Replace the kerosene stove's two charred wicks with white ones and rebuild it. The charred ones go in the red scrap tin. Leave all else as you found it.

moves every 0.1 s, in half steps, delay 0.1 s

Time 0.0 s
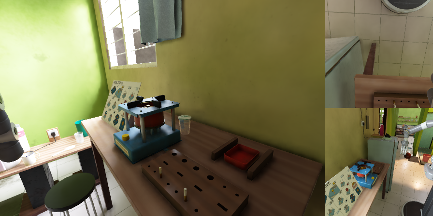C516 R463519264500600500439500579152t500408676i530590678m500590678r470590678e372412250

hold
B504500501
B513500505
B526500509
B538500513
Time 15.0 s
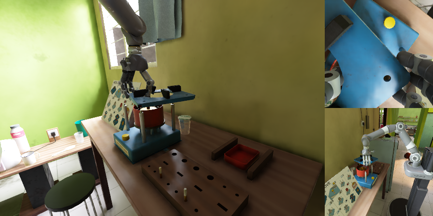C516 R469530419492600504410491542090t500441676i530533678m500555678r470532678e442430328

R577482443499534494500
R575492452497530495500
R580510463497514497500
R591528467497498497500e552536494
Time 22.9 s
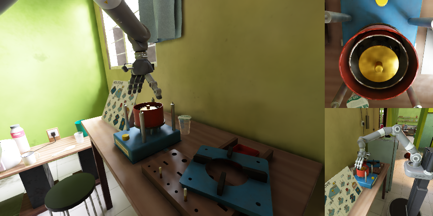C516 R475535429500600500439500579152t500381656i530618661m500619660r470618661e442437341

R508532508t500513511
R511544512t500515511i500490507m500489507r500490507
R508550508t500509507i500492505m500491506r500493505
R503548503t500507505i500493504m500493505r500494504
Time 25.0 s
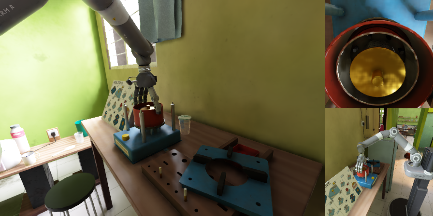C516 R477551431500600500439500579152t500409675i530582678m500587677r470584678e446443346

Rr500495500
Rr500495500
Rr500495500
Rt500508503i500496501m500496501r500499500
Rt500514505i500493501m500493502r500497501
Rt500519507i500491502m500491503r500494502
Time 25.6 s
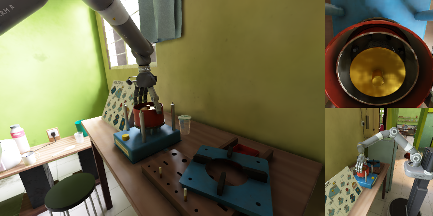C516 R477550431500600500439500579152t500405675i530580678m500589678r470578678e446443346

Rt500515505i500491502r500491502
Rt500515505i500489502m500492502r500490502
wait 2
R500490498
R500476498
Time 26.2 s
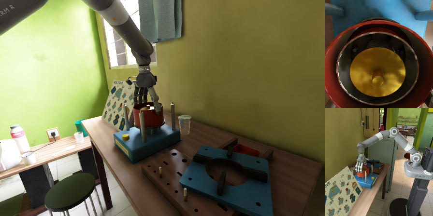C516 R477550431500600500439500579152t500409676i530580678m500586678r470578678e446443346

R500452500
R500430500
R500412500
R498400500
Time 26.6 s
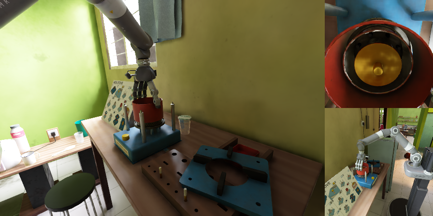C516 R477541431500600500439500579152t500409676i530580678m500586678r470578678e443440344

R484402510
R466410520t500513504r500490502
R446422531e474490512
R429434539e473494518
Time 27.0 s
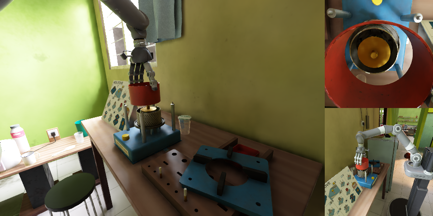C516 R473520433500600501439499579152t500409676i530580678m500586678r470578678e438435342

R420448543
R414462544500502500500
R416486544500512500500
R419508539500526500500
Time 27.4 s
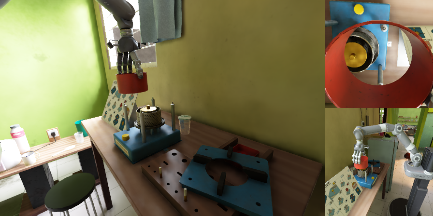C516 R459509441500600500439500579152t500409676i530579678m500586678r470578678e431434347

R420530537500532500500
R418544535500534502500
R419558531500534502500
R425568523500532500500
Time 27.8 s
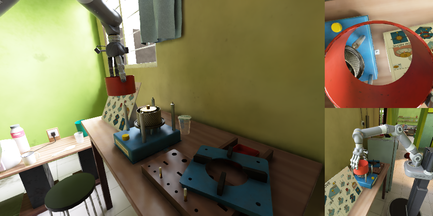C516 R440512450500600500456500590152t500409676i530579678m500586678r470578678e424436354

R433576511502524500500
R439582502502514502500
R447588492500506502500
R456594486
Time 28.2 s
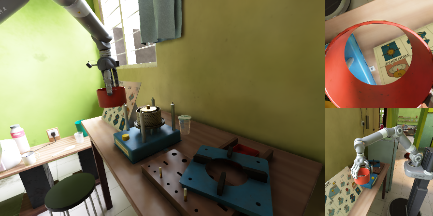C516 R422531455500600500477500597152t500409676i530579678m500586678r470578678e420438359

R461596482e507512511
R462592478502500500500e509514510
R464594476
R464592479
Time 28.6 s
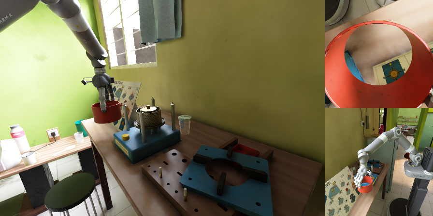C516 R413552451500600500478500598152t500409676i530579678m500586678r470578678e421441362

R474584485
R484572491
R492554494
R500534498
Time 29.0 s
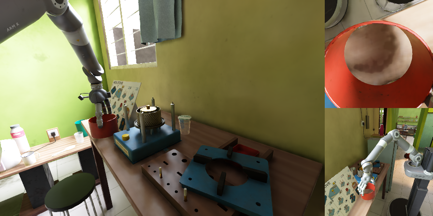C516 R407571448500600500478500598152t500409676i530579678m500586678r470578678e421447367

R502522500
R500516500t500509504i500492502m500495502r500493502
R500508498t500503502i500497501m500498501r500498501
R500502498t500499500i500501500m500501500r500501500
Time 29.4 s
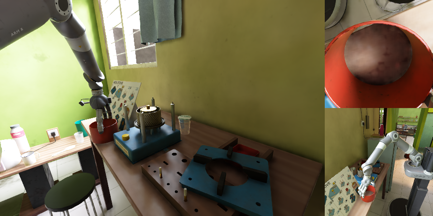C516 R407577448500600500478500598152t500409676i530579678m500586678r470578678e421450369

Rt500499500i500502500m500502500r500502500
Rt500498500i500504500m500504500r500504500
Rt500497499i500504500m500504499r500504500
Rt500489493i500516496m500511494r500517496
Rt500491494m500508496
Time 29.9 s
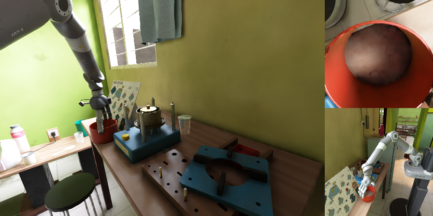C516 R407578448500600500478500598152t500404675i530584678m500590678r470582678e421450369

Rt500495497
Rt500501500
hold
Rt500502501
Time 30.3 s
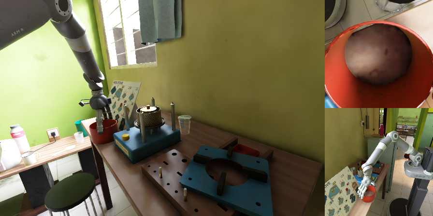C516 R407578448500600500478500598152t500400671i530597674m500598674r470597674e421450369

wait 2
R500490500
R500476500
R502454500
R509436496
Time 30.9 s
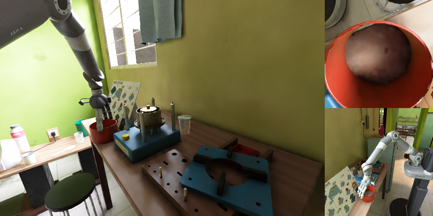C516 R407575448500600500478500598152t500400671i530598674m500598674r470597674e421448368

R534428486
R558428474500498500500t500503502i500497502m500494503r500495502
R575432468t500511505i500489504m500487504r500488504
R581436469498498500500i500488504m500487504
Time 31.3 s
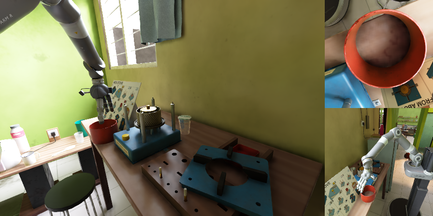C516 R414561445500600501477499597152t500400671i530597674m500597674r470597675e422440360

R581440467498496500500t500510503i500490503m500491502r500491502
R581440467t500505501i500494501m500495501r500495501
R583442467498496500500r500497500
R585444470498492500500t500503500m500499500e524486462
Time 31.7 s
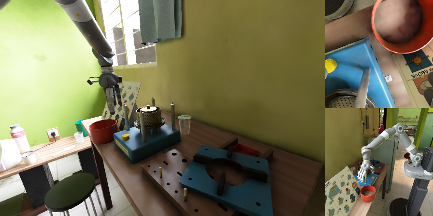C516 R432547437500600501475499597150t500411676i530585678m500584678r470584678e427433349

R589452477500482500500t500503501i500499500m500498500r500498500e530494469
R594462482500472498500t500502500m500500499r500501500e531502476
R599476483498468498500t500503501i500498500m500498500r500498500
R600492487498468500500t500501500i500501500m500501500r500501500
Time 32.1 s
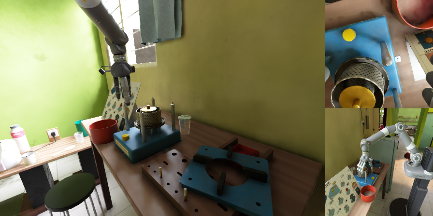C516 R451536432500600501462499593145t500414676i530583678m500582678r470582678e433431341

R590504491500470500500i500501500
R575508495500476500500
R551506497500484498500
R528504498500490498500
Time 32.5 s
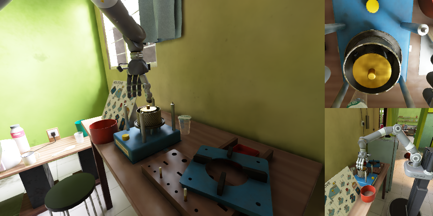C516 R471535430499600500442499582145t500415677i530583678m500583678r470583678e441436340

R512500499
hold
R500500500t500500499
hold
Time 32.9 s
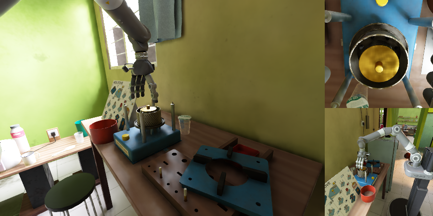C516 R475536429500600500439500579145t500415676i530583678m500583678r470583678e443437341

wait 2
R502510502
R503522505
R506542509
R509558510
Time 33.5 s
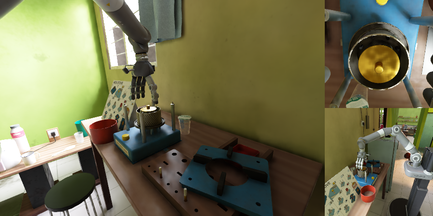C516 R476538430500600500439500579145t500415676i530583678m500583678r470583678e444438341

R508564506
R505560503
R500546500
R498528498
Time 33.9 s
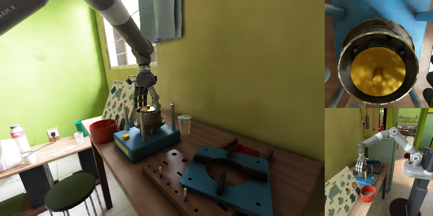C516 R477550431500600500439500579145t500415676i530583678m500583678r470583678e447444345

R500512500
hold
hold
Rt500504500i500496500m500496500r500496500
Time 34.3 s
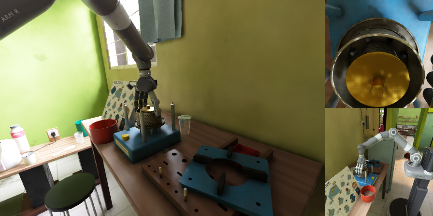C516 R477555431500600500439500579144t500415676i530583678m500583678r470583678e448446346

Rt500505500m500495500r500495500
Ri500496500
Rt500503500i500496500m500496500r500496500
Rt500502500i500496500m500496500r500496500
Rt500502500i500496500m500496500r500496500
Rt500503500i500496500m500496500r500496500
Rt500503500i500496500m500496500r500496500
Rt500503500i500496500m500496500r500496500
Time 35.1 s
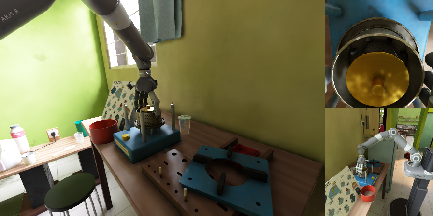C516 R477555431500600500439500579128t500422676i530574678m500573678r470574678e448446346

Rt500503500i500496500m500495500r500495500
Rt500499500i500496500m500501500r500495500
Ri500496500m500501500r500495500
Ri500496500r500495500
Ri500496500r500495500
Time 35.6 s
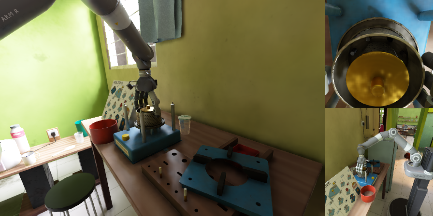C516 R477555431500600500439500579126t500423676i530569678m500573678r470567678e448446346

Ri500496500r500495500
Ri500496500r500495500
Ri500495500r500495500
Rr500501500
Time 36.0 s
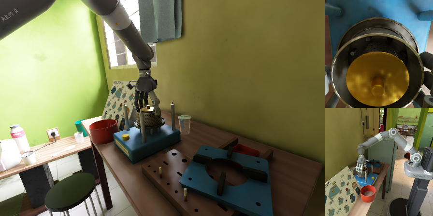C516 R477555431500600500439500579127t500422676i530565678m500573678r470563678e448446346

Rt500507501i500499500m500499500r500499500
Rt500514501i500498500m500496500r500496500
Rt500519502i500495500m500493501r500493500
Rt500518501i500491500m500492501r500491500
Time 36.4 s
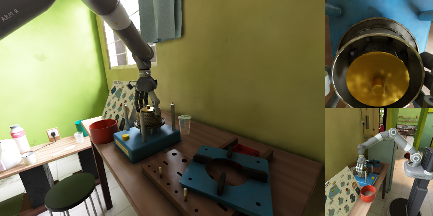C516 R477555431500600500439500579123t500425676i530565678m500571678r470563678e448446346

Rt500517501i500488500m500491501r500488500
hold
Ri500489501
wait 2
R500488498
R500476498
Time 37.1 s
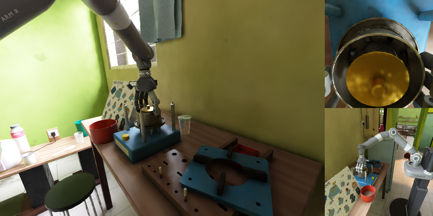C516 R477555431500600500439500579122t500425675i530564678m500571678r470562678e448446346

R500452500
R500432500
R500412500
R501400496
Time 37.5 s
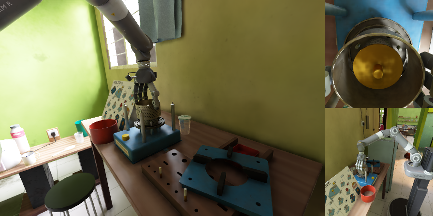C516 R477546431500600500439500579122t500425675i530564678m500571678r470562678e445442344

R510402481
R522414460e491470461
R535430439
R544448422
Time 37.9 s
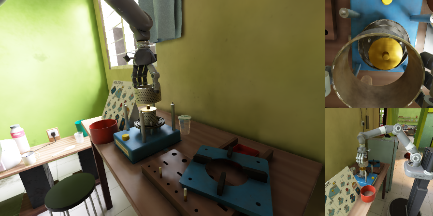C516 R480523425500600501439500579122t500425675i530564678m500571678r470562678e441434338

R548470413
R548492407
R548512407
R546526407
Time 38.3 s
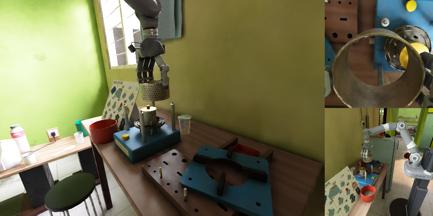C516 R491518406500600501439500579122t500425675i530564678m500571678r470562678e440428325

R541542412
R533556421
R524572433
R516584445
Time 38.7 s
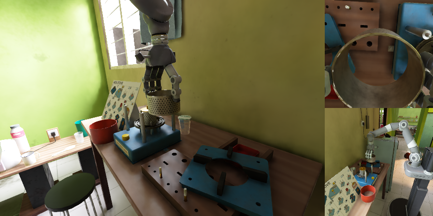C516 R499529387500600500439500579122t500425675i530564678m500571678r470562678e440425316

R509594457
R502600465
R499600469e536524494
R497598470
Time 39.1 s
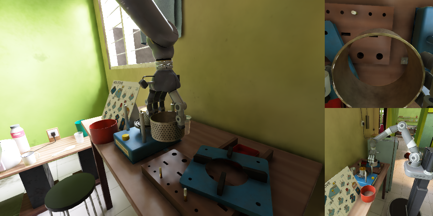C516 R501550378500600500439500579122t500425675i530564678m500571678r470562678e446428313

R499588478
R499576486
R499556494
R500536498
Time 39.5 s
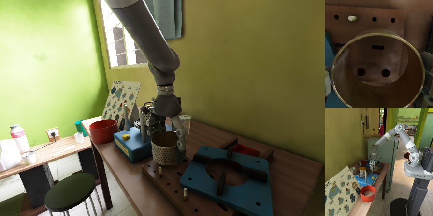C516 R500569374500600500439500579122t500425675i530564678m500571678r470562678e454435314

R500524500
R498516500t500513502i500492501m500494501r500492501
R498508500t500504501i500497500m500498500r500497500
R500502500t500499500i500501500m500501500r500501500
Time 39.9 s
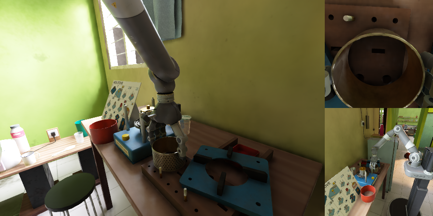C516 R500574374500600500439500579122t500425675i530564678m500571678r470562678e457438316

Rt500498500i500502500m500502500r500502500
Rt500497500i500503500m500504500r500503500
Rt500496500i500504500m500504500r500504500
Rt500490500i500515500m500511500r500516500
Rt500493500i500516500m500511500r500518500
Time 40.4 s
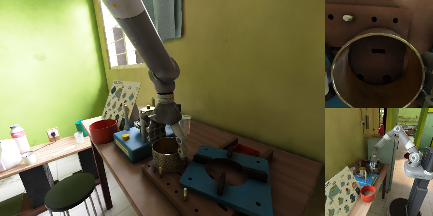C516 R500574374500600500439500579131t500421675i530568678m500575678r470566678e457438316

Rt500494501m500507500r500513500
Rt500498501m500501500r500506500
Rt500500501
Rt500501500
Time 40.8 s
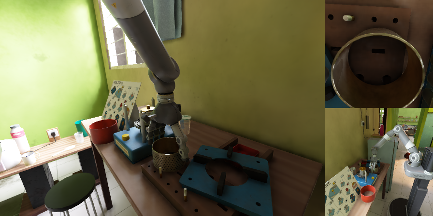C516 R500574374500600500439500579146t500414676i530583678m500584678r470583678e457438316

hold
hold
R500490500
R500476500
R500452500
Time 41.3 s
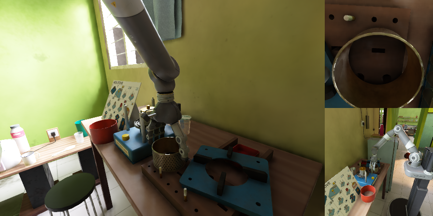C516 R500573374500600500439500579145t500415676i530583678m500583678r470583678e456438316

R500432502
R503414512
R505404523t500504500i500496500m500496500r500496500
R508398533t500512500i500488500m500488500r500488500
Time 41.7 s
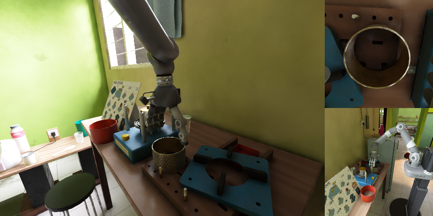C516 R501557375500600500439500579145t500415676i530583678m500583678r470583678e450431313

R505402538m500488500
R492414555t500509500i500489500m500488500r500489500
R478434573t500505500i500489500m500488500r500489500
R462462587t500505500i500490500m500490500r500490500
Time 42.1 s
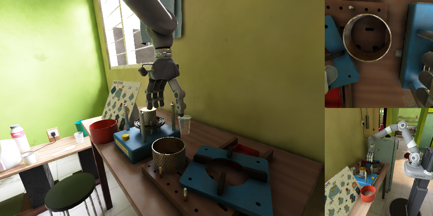C516 R500536386500600500439500579119t500427676i530570678m500569678r470570678e444427314

R452486593t500506500i500496500m500495500r500496500
R445502593t500508500i500497500m500497500r500496500
R445508591t500498500i500499500r500499500
R445508591t500502500i500495500m500495500r500495500e505524550
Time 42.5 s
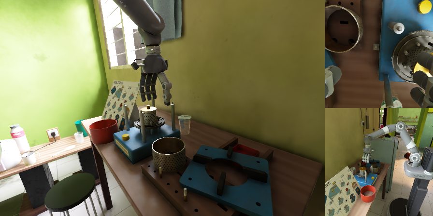C516 R489533406500600500439500579106t500433676i530563678m500562678r470562678e443429325

R446508588t500504500i500498500m500499500r500499500
R452508579t500504500m500499500r500499500
R459506565t500510500i500497500m500497500r500496500
R471504544t500502500i500499500m500501500r500499500
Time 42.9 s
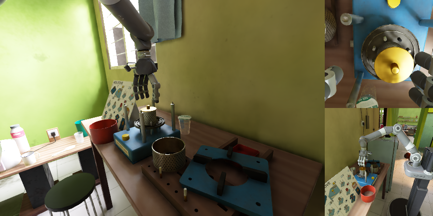C516 R478535424500600499439500579101t500435676i530560678m500559678r470560678e443435336

R483504524t500501500i500501500r500501500
R494500512
hold
Rm500501500
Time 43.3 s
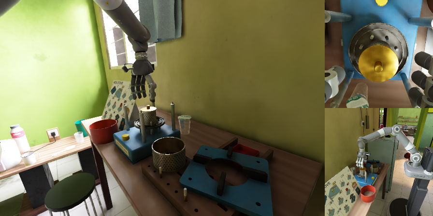C516 R475536430500600500439500579099t500437676i530560678m500560678r470560678e442437341

hold
R502502500
R502510502
R505522503
R508542506
